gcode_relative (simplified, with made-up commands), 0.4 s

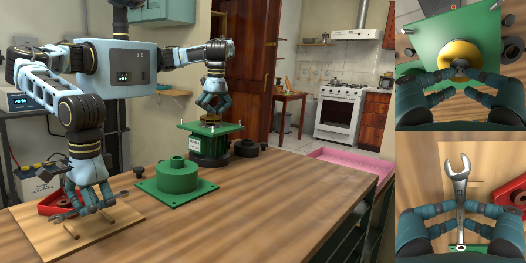R 564 -445 927, 0 0 -100, -100 6 0, 8, tips 19 -12 108, 19 12 108, -19 12 108, -19 -11 108. L 484 83 1059, 0 0 -100, 32 95 0, 13, tips 18 15 108, 19 -15 109, -19 -15 109, -19 14 109. Base. Camera 1072 -701 1253, -63 74 -25, 76 65 3

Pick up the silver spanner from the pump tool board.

T1 G91 G1 X0.0 Y0.0 Z0.0 A0.0 B0.0 C0.0 S0.0
T2 G91 G1 X0.0 Y0.0 Z0.0 A0.0 B0.0 C0.0 S3.9
T2 M100 (thumb) 0.0 -3.7 0.0
T2 M100 (index) 0.0 4.7 -0.1
T2 M100 (middle) 0.0 5.2 -0.1
T2 M100 (ring) 0.0 -5.2 -0.1
